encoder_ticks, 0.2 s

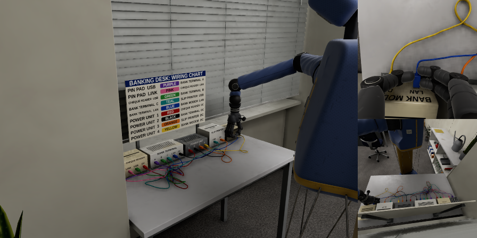R joints 95 77 -116 92 -70 3 37, 610 -707 31, -3 4 -100, 38 92 2, 6, tips 0 -17 159, 15 9 160, -15 15 160. Torso joints 745. Camera 117 1081 721, 44 -85 -29, -89 -45 -2
3124,2928,732,3097,1251,2077,2470,6,0,-17,159,15,9,160,-15,15,160,745

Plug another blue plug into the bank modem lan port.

3123,2919,732,3083,1251,2080,2467,0,0,-2,150,15,-4,153,-15,2,154,745
